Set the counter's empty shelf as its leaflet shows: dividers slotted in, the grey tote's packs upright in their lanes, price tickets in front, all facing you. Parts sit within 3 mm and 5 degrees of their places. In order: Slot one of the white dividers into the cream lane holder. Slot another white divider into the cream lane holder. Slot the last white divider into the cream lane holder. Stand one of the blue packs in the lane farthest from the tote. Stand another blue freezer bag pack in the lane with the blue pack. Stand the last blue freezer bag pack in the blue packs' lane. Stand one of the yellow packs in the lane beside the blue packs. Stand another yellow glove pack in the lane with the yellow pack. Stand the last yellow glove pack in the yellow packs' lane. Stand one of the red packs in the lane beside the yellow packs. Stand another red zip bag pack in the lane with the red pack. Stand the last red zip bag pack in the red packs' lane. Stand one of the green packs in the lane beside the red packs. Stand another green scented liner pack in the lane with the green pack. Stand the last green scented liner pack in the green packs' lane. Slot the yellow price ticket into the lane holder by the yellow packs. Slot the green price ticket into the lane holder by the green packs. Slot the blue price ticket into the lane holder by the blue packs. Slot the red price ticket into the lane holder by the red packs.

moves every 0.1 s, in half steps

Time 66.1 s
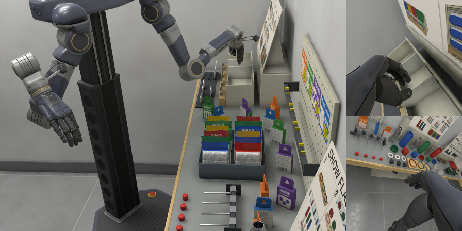C528 R407647507500600500575500434096t515488623i521606624m504606625r487607622l472604602e369657565 L574685730502599512475513404011t515466624i524440625m506440625r490460566l478461559e509660649

L484474520500522500500
L481492528500528500500
L477502533500532500500
L477502533500534498500i500499501
L477502531500536498500
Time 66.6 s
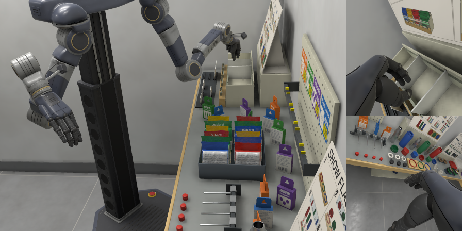C528 R407647508500600500575500434096t515488623i521606624m504606625r487607622l472604602e369657565 L569683738506599511449513415012t515467624i524439625m506440625r490460566l479461559e506663654

L477502531500536500500
L477502533500536500500
L477500533500536498500m500499500
L476502533500536498500
L476502533500536500500
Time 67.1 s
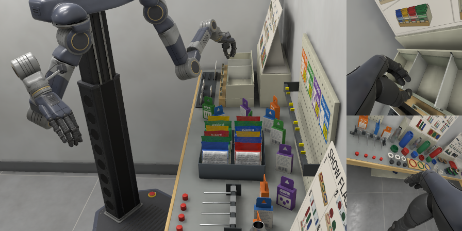C528 R407647508500600500575500434096t515488623i521606624m504606625r487607622l472604602e369657565 L563684746509599508423513438013t515467624i524439626m506439625r490460566l479461559e505664662

L477502533500534500500
L479502530500534498500t500501500i500499500
L477502531500536498500
L477502533500536500500
L477502533500536500500
